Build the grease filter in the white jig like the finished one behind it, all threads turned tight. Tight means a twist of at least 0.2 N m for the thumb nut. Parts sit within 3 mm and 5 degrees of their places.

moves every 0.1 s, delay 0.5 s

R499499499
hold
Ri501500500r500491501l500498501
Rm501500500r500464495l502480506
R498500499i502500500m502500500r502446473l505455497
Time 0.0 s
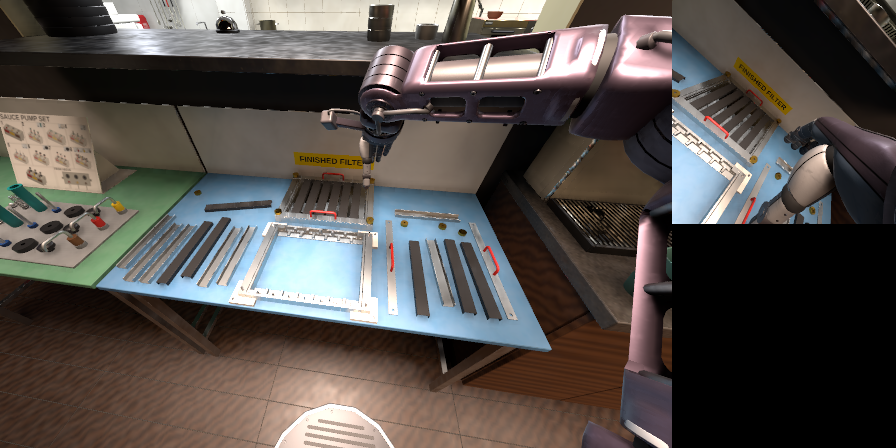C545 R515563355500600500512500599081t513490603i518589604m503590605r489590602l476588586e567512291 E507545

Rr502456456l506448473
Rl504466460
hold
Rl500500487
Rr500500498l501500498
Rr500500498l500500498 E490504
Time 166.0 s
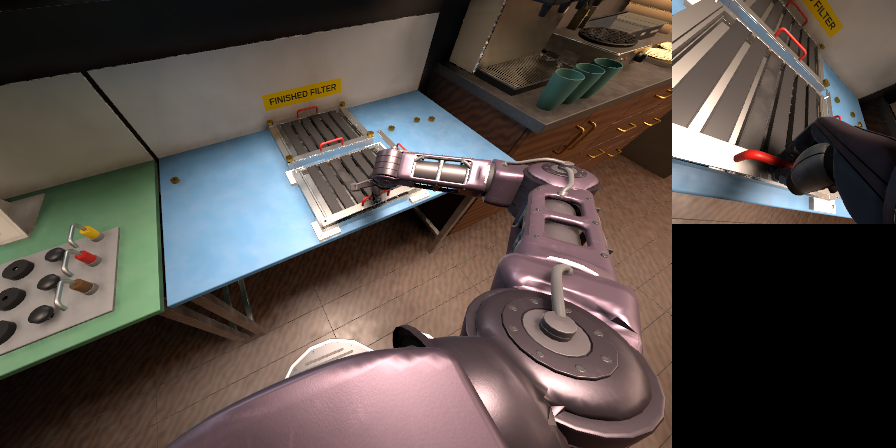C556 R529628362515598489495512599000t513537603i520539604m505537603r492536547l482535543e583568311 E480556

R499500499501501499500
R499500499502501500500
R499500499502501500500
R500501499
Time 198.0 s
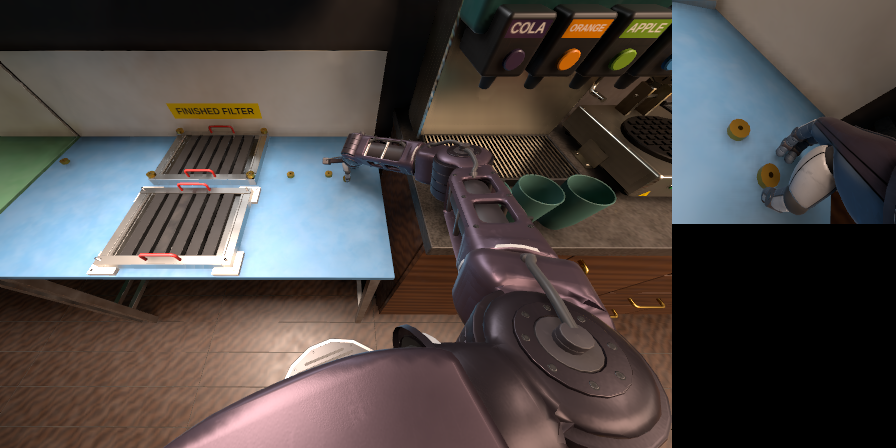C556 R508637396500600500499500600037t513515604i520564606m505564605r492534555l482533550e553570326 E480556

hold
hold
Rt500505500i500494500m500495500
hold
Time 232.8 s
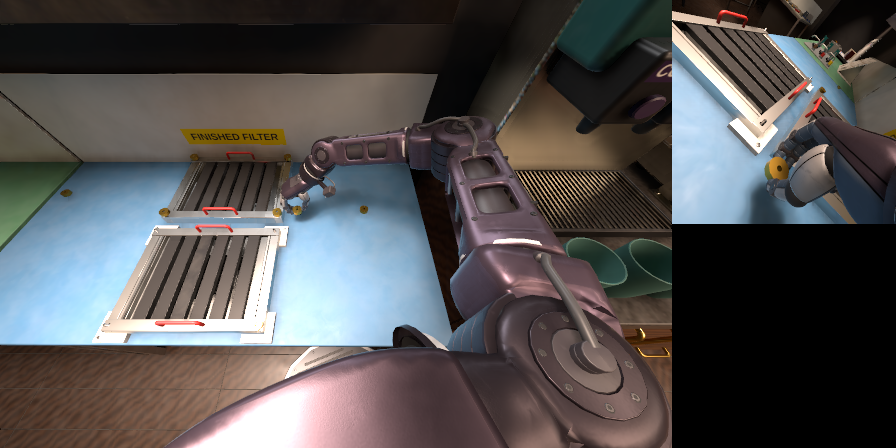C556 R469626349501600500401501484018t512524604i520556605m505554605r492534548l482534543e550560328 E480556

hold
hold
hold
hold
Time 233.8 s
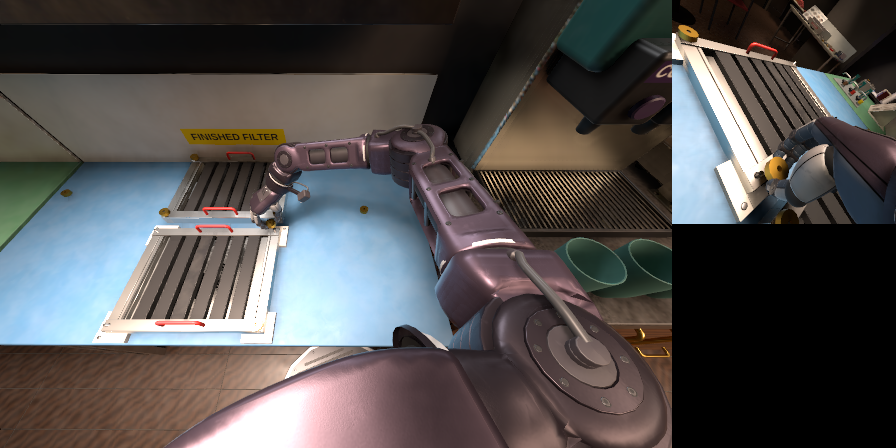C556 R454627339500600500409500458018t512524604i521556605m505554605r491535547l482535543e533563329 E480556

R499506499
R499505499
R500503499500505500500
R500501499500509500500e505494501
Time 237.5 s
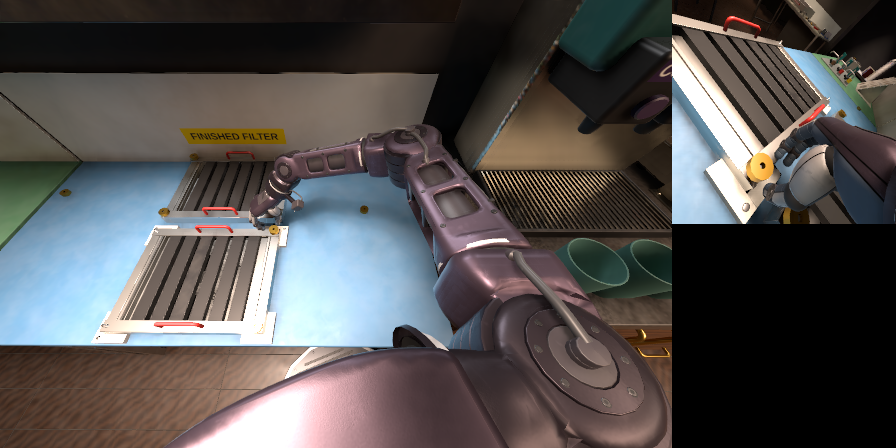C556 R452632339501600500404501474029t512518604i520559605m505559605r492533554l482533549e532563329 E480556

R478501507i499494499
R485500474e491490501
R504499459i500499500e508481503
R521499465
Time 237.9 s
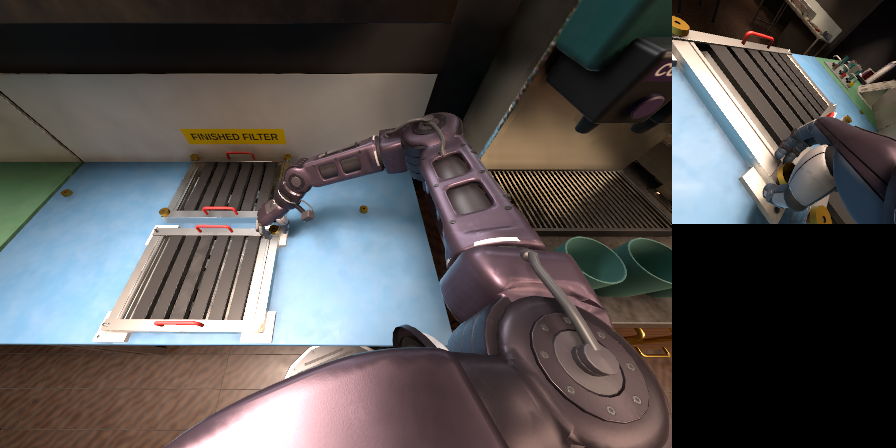C556 R458631336500600500404500473031t513519604i520560605m506565606r492533555l482533550e538560330 E480556

R523499492t510506500
R513499524
R494501539
R480502535t500500501
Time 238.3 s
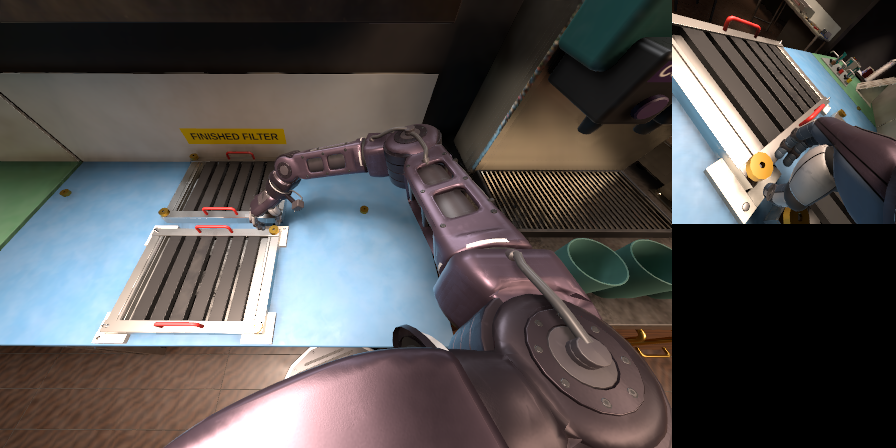C556 R452632339501600500404501473029t512519604i520559605m505560605r492533555l482533550e532562329 E480556

R478501506
R485500474t499500500e491490501
R504498460e509482503
R521499465e520481503
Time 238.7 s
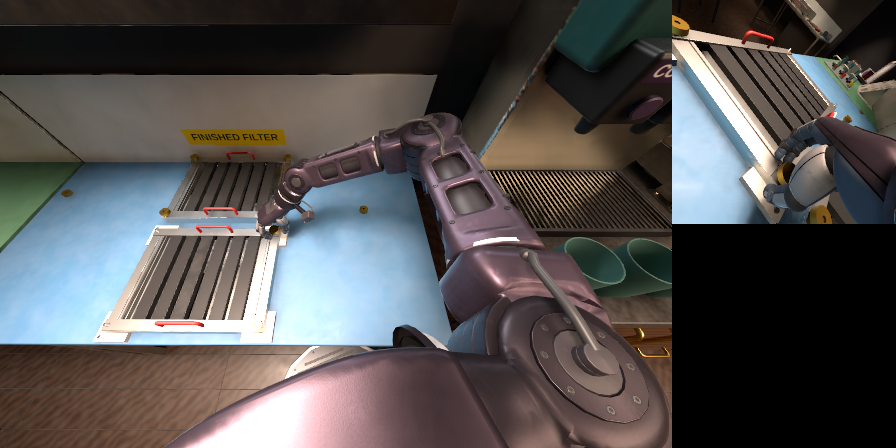C556 R458631336500600500404500473031t513519604i520559605m506565606r492533555l482533550e538560330 E480556

R523499491t510506500
R513499524t505504500
R494501539t501501500
R480502535
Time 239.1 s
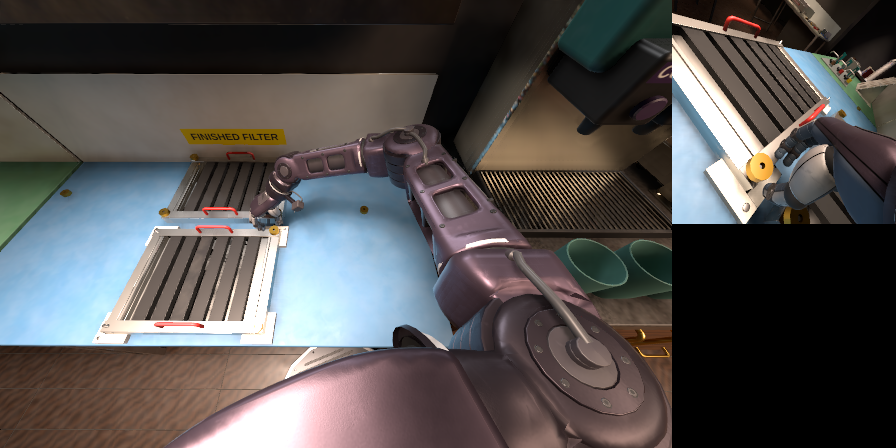C556 R452632339501600500404501473029t512518605i520560605m505560605r492533555l482533550e532563329 E480556

R478501507
R485500474e490491501
R504499459e508482503
R521499465e520482503
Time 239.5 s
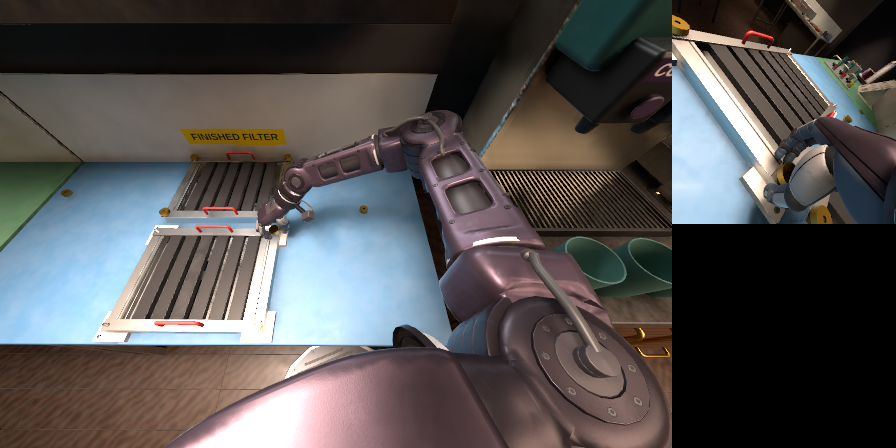C556 R458631336500600500404500473031t513519604i520560605m506565606r492533555l482533550e538560331 E480556

R523499491t510506500
R513498524t505504500
R494500539t501501500
R480502535
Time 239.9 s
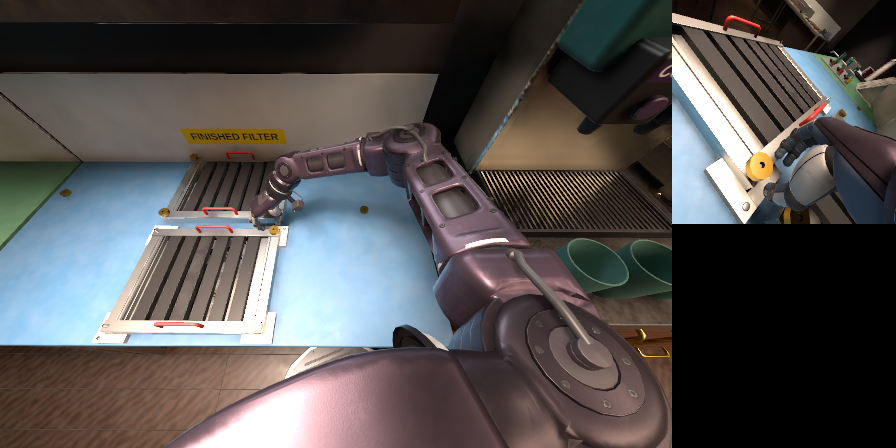C556 R452632339501600500404501474028t512519604i520560605m505560605r492533555l482533550e531562329 E480556

R478502507
R485500474e489490501
R504498460e507481503
R521498465e522482502
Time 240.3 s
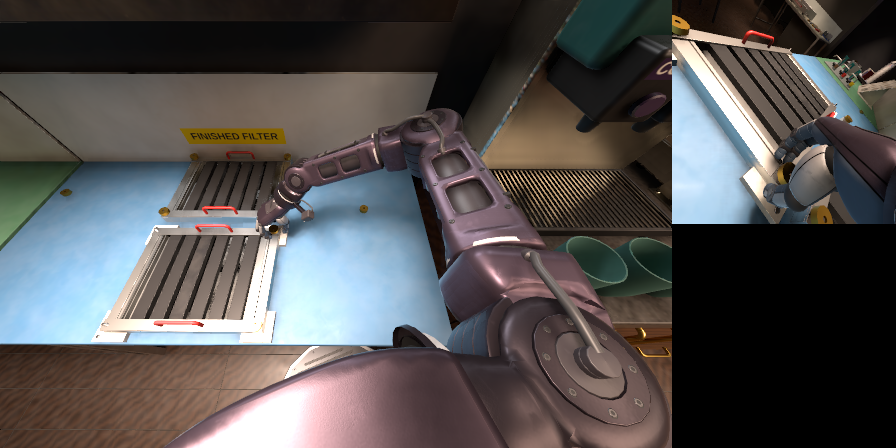C556 R458631336500600500404500473031t513519604i520560605m506565606r492533555l482533550e538559331 E480556

R523499492t510506500e523497500
R513499524e510509499
R494502539t501501500e490517498
R480502536
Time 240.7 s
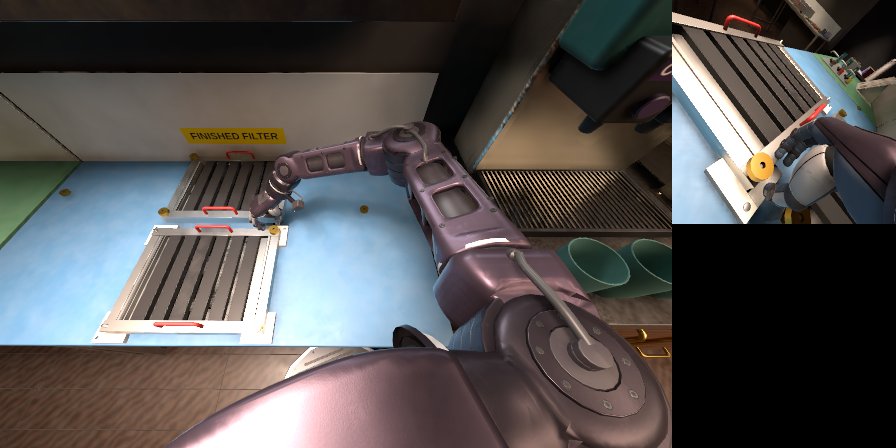C556 R452632339501600500404501474029t512518604i520560605m505560605r492533555l482533550e531562329 E480556

R478501507
R485500474t499500500
R504499459e508482503
R521498465
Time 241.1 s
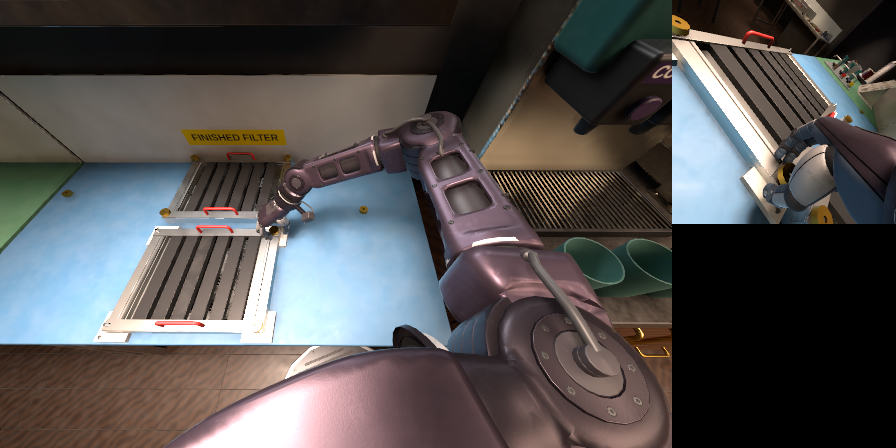C556 R458632336500600500404500473031t513519604i520560605m506565606r492533555l482533550e538560331 E480556

R523499491t510506500
R514499524t505505500
R494501539t501502500
R480501535
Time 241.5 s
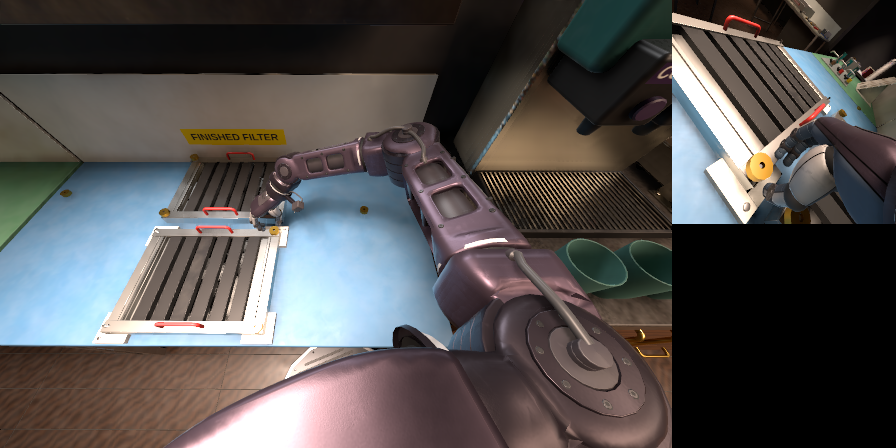C556 R452633339501600500404501474029t512518604i520560605m505560605r492533555l482533550e531562329 E480556

R478501507t499499500
R485500475e490490501
R504499460e508480503
R519498465
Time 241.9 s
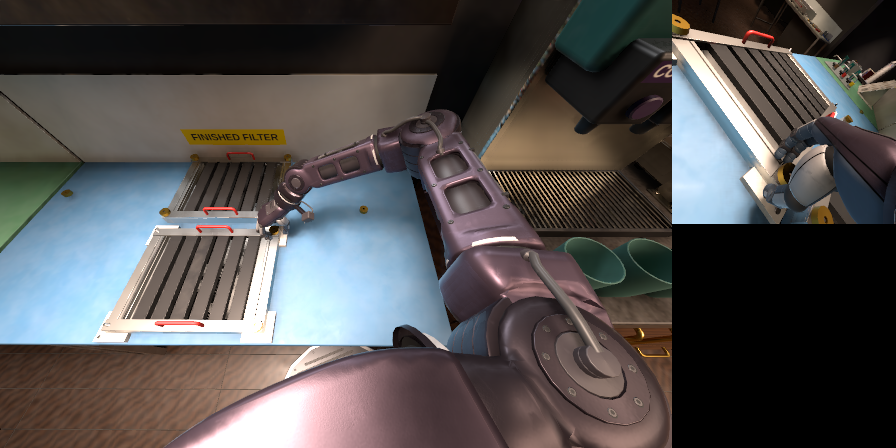C556 R458632336500600500404500473031t513519604i520560605m506565606r492533555l482533550e537559331 E480556

R514499489t510506500
R500499517t505505500
R494501521t501502500
hold
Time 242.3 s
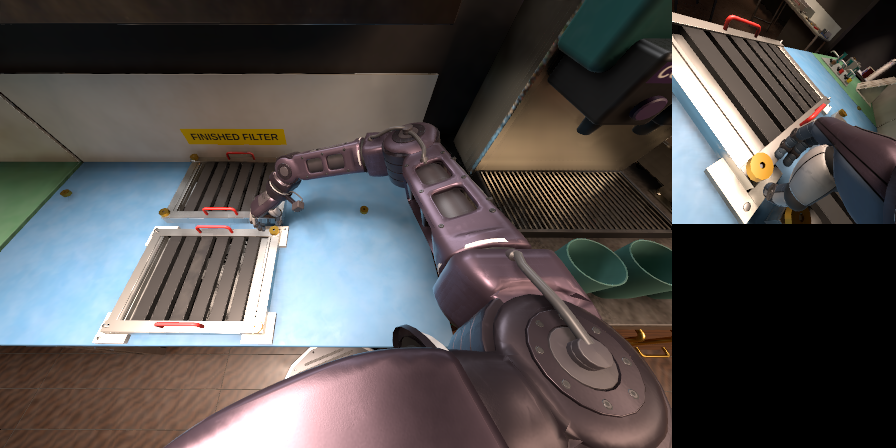C556 R452633339501600500404501474029t512519604i520560605m505560605r492533555l482533550e531562329 E480556

Rt499500500
hold
hold
R498499508t500504500i500498500m500498500
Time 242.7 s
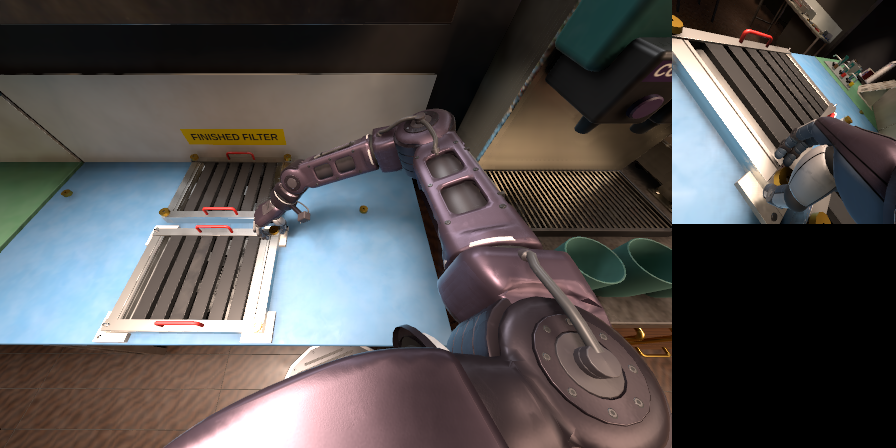C556 R455632335500600501404501474028t513519604i520560605m505559605r492533555l482533550e535559330 E480556

R496499512500501501500t501513497i499494499m500494498r500501499l501500498
R491500500t500506499i499497500m500497499r500501500l501500500
R489500481t500497500i500501500m500501500e491493501
R502499468t500493502r500500501l500500501e504484502
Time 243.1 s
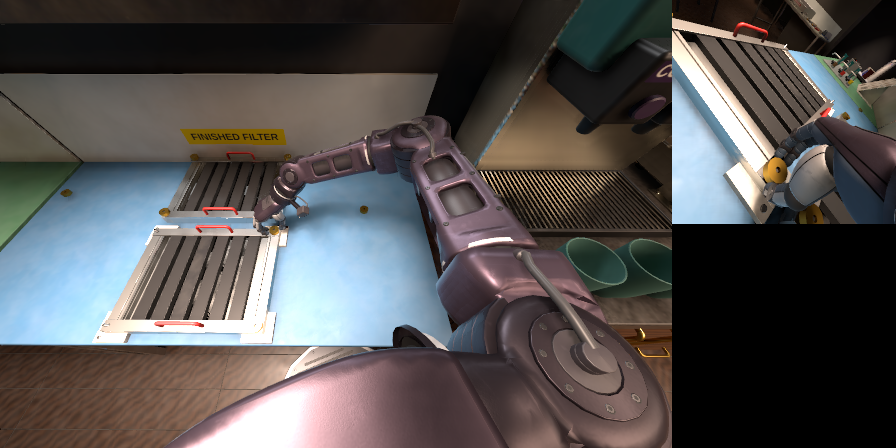C556 R455632337501600500404501474028t513519604i520560605m505559605r492533555l482533550e534560330 E480556

R518500467m500502501e517483502
R523500490t512505501e522497500
R515499522t505504500e513510499
R496500536t501502499e495516498
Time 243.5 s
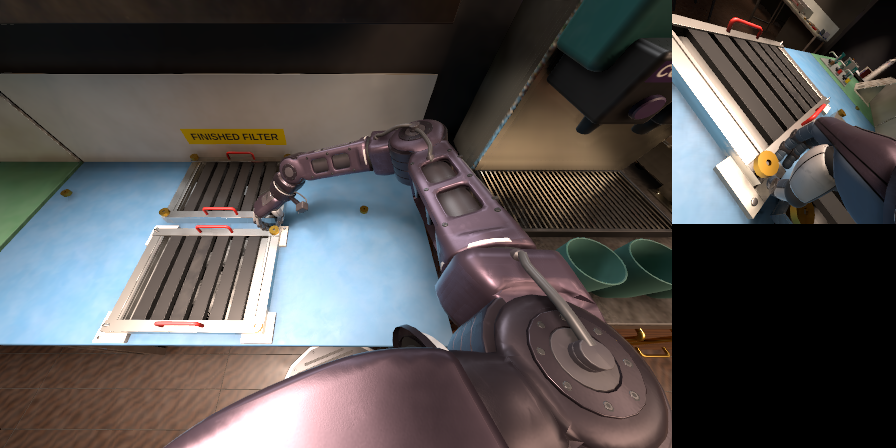C556 R454632340500600500403500475016t513527603i519555605m505555604r492534555l482533549e533562329 E480556

R481501533t499501500e477514499
R477501511i499495500m499491498
R481500485m500498500
R495498468
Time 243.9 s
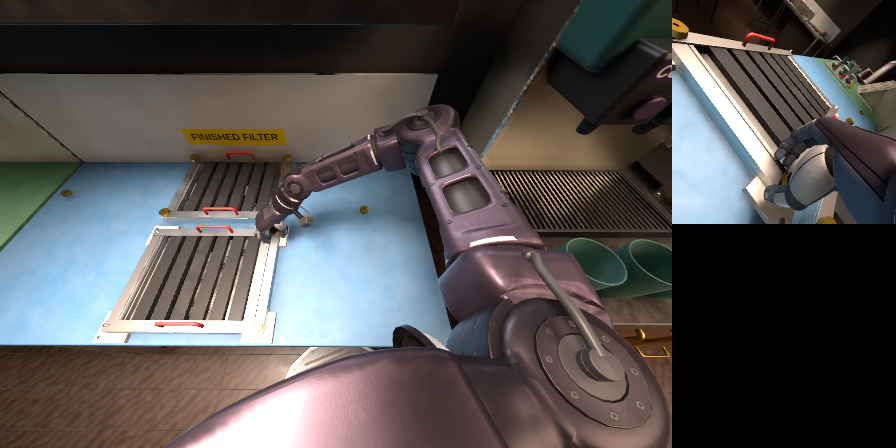C556 R458632332500600501403500474027t512519605i520558605m505558605r492534555l482533550e537557330 E480556

R510499466
R520499476t509505500
R523498493t512510500i500501500e522496500
R516500517t504505499e515505499
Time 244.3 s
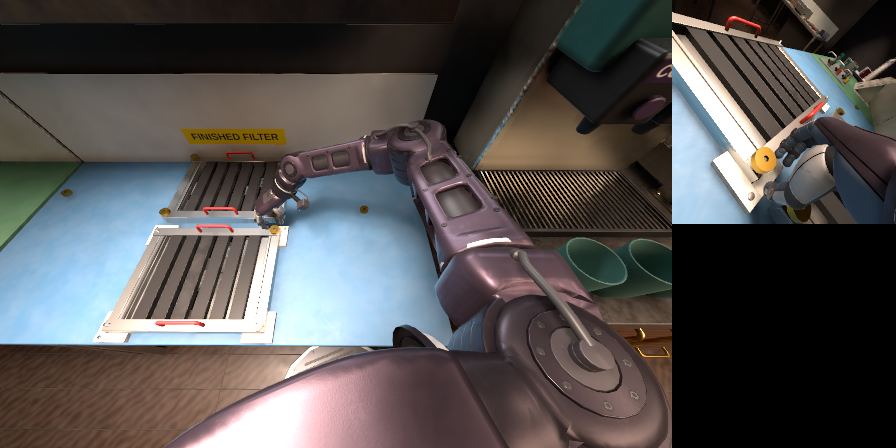C556 R454632341500600499403500474026t513520605i520559605m505558605r492534555l482533550e532562329 E480556

R504501530t500501500e501512499
R489501532e486513499
R480501525m498489497
R479501505i497492499m499493498
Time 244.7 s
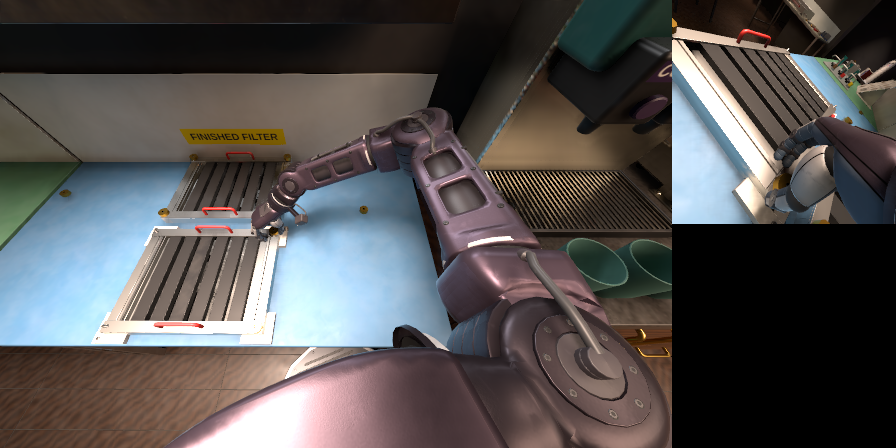C556 R456632331499600500403500474028t510517605i520558606m505558605r492534555l482533550e535557330 E480556

R482500482i499496499m500499500
R495498468i500499500
R509498466
R520499476t509505500m500501500e517487502
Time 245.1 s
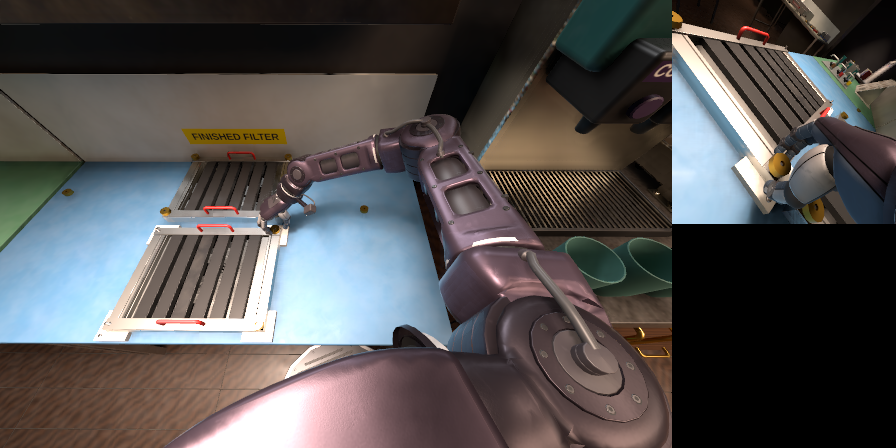C556 R458632340499600500404499474030t513521605i522565606m506563607r492534555l482533550e537561331 E480556

R523499493t512510500e522494500
R516499516t504505499e516505499
R505500528t500501500e503513499
R493501519
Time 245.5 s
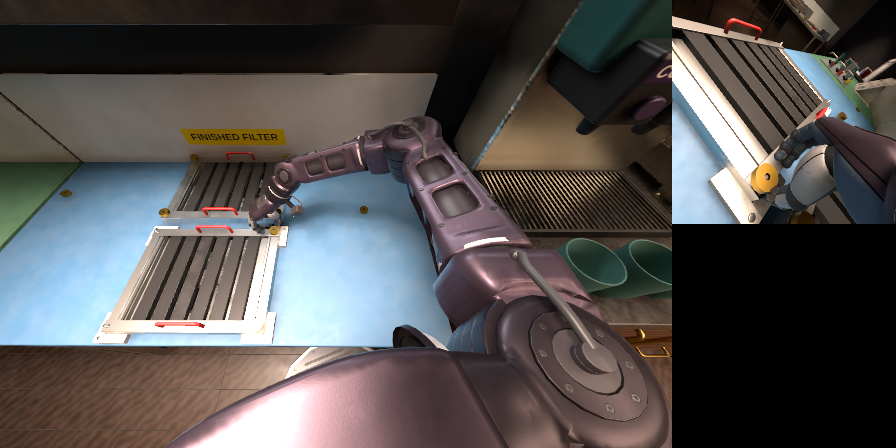C556 R452632337500600501403500474029t505516605i520557605m505557605r492534555l482533550e532560329 E480556

R487501504m498489498
R489501497i498495499m498489497
Rm499492498
Rm500498500
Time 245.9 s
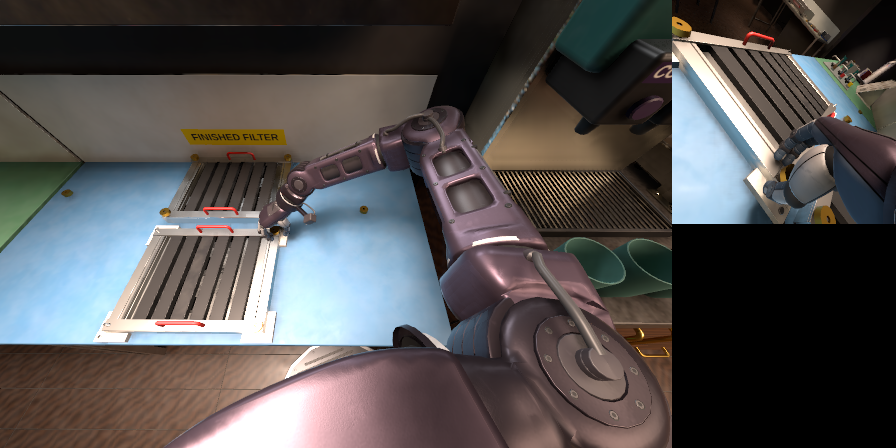C556 R459632334499600500403500474026t514521605i520558606m506562606r492534555l482533550e539558331 E480556

Ri500501500
Ri500501500m500501500
Rt499506500i500495500
R499499498i500495500
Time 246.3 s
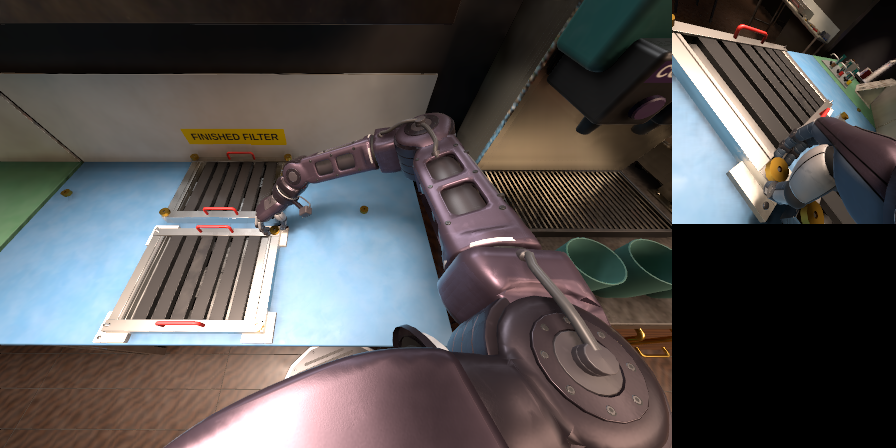C556 R456632337500600500403500474025t513521605i520559606m505558605r492534555l482533550e535559330 E480556

Rt500501500i500495500
R499499498500499499500t501508498i499497499m500497500
Rt502520493i499493497m500492497r500500498l500500498
R499500499500500500500t504531487i498488495m500487495
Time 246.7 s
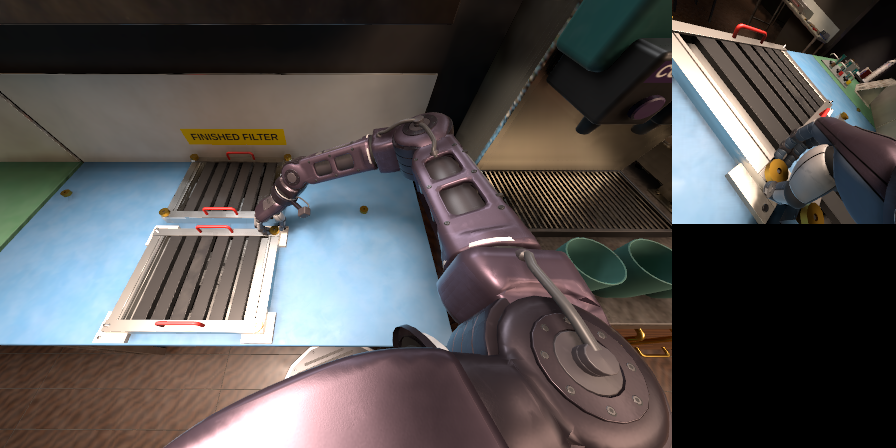C556 R456632337500600500403500474024t513521605i520558605m505557605r492534555l482533550e535559330 E480556

R499499499500505500500t504532486i498486495m500487494r500500497l501500498
R499499499500512500500m500486494l501500498
R498499499500517500500r500500498
R498499499500517500500t504528488i498488496m499487495r500500498l500500498e489473502
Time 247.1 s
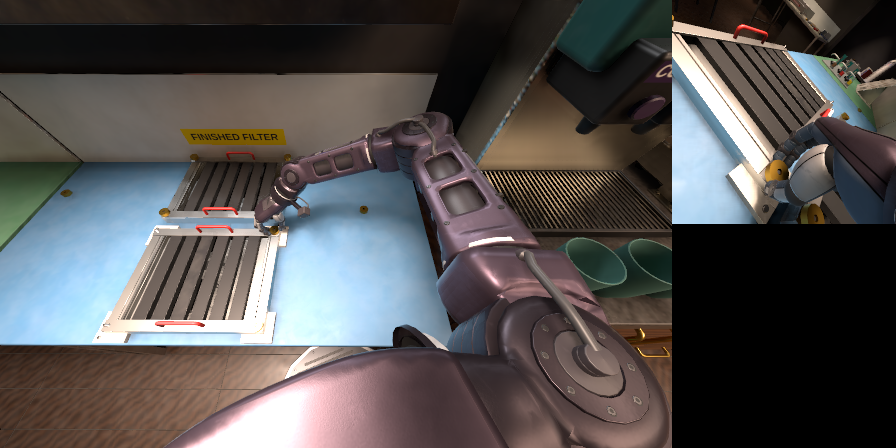C556 R456632337500600500404500474021t512522605i520555606m505556605r492534555l482533550e535559330 E480556

R498499499500515500500t505531486i498487496m499486495r500500498l500500498
R498499499500514500500r500500498
R499500497499512500500m499486494r500500498l500500498e497490499
R499500498500513500500r500500498e515517502
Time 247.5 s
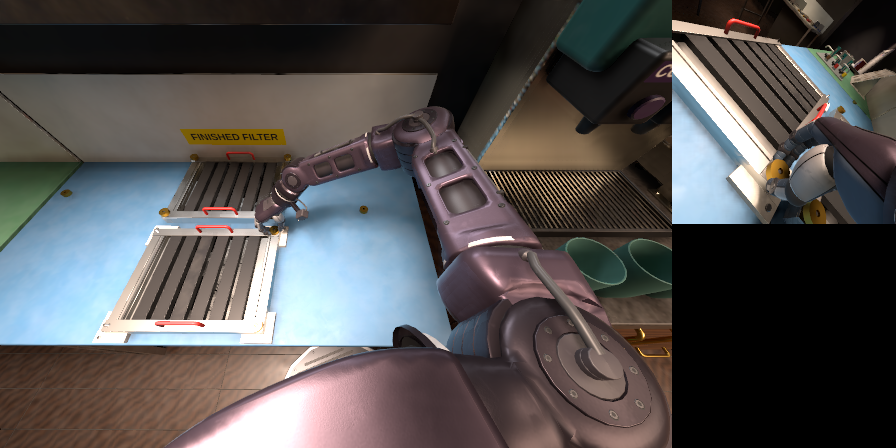C556 R456632337501600500401500484018t512524605i520554605m506556605r492534553l483533548e535557330 E480556

R499500499500519500500
R499500500501531499500e523539499
R499499500501539500500t509531486r500501499l500501499
R499499501501539500500
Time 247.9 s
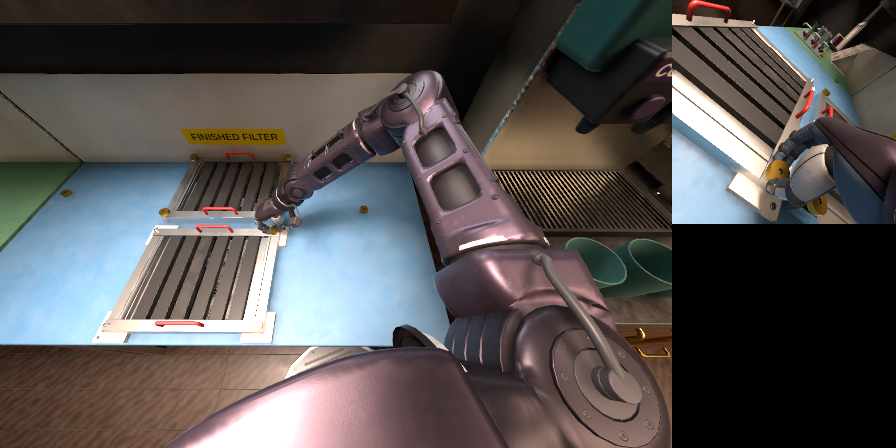C556 R456632336500600499400500505018t511524605i520553605m506556605r492534550l482533545e529546330 E480556

R499499501501531500500
R500499501501521500500
R500499501501513500500t511531486m499484493r499501499l500501499
hold
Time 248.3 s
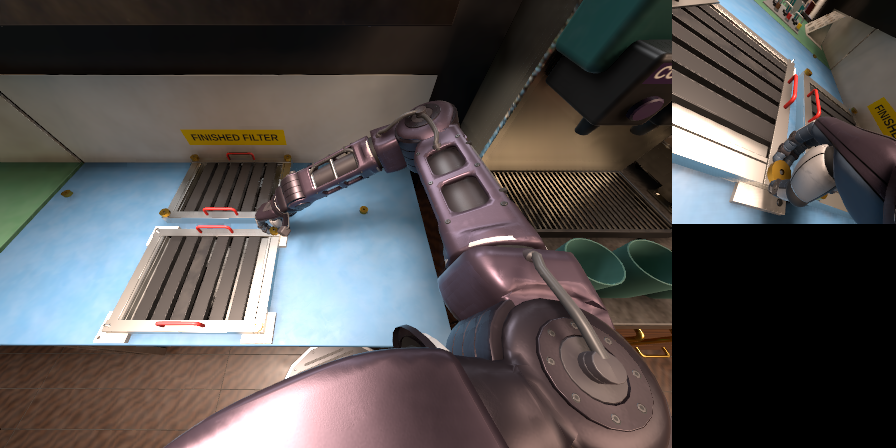C556 R455632336501600499407501536017t509525604i520553605m506557605r492534549l482533544e535555330 E480556

Rt513531485i497488495
hold
hold
R500499500500492500500t508518494i498493498m499491497
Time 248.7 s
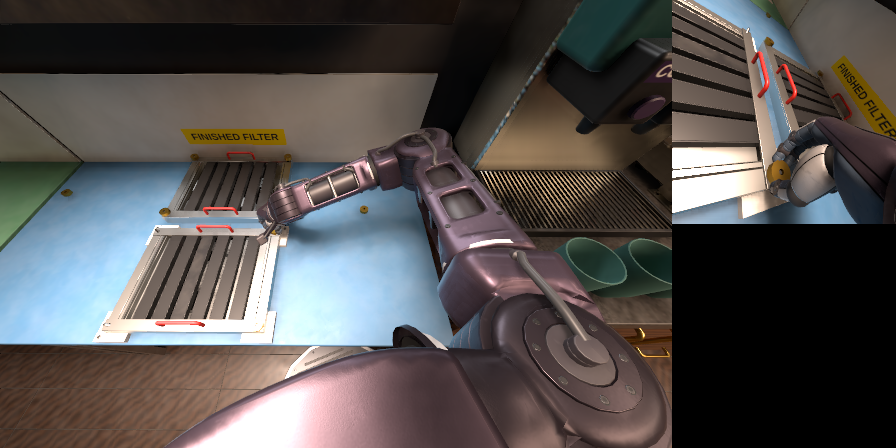C556 R456632337500600500427500568017t508525604i521553605m506557605r492535548l482534543e537565329 E480556

R500499500500482500500t500502500i500499500m500499500e505488502
R500499500500471500500t499498500i500502500m500502500
R500500500500465499500t499496500i500504500m500504500
R500500500500467500500t499496500i500504500m500505500
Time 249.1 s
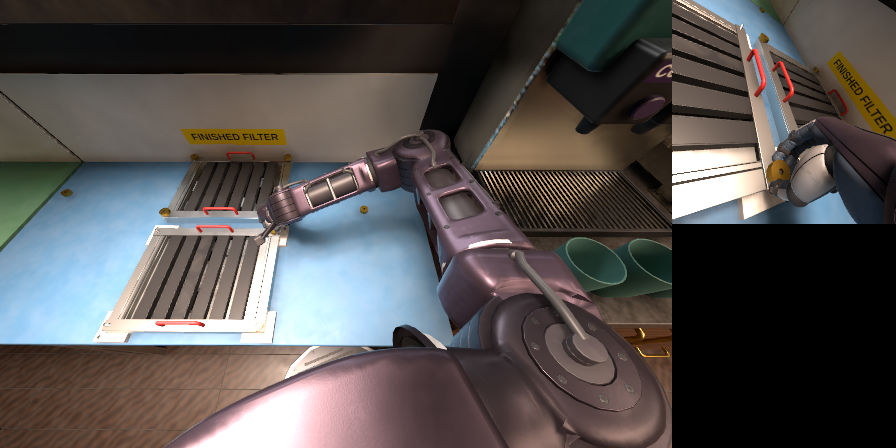C556 R456632337500600500429500570017t509525604i521553605m506557605r491535547l482535543e536566329 E480556

R499499499499472500500t499497500m500503500
R499499499499476500500t500497500m500498500r500500501l500500501
R499499501500477500500t502499500i499501500m500497500r500500503l500499503e495492500
R499499501501476501500t503500500m500498500r500499503l501498503e508520499
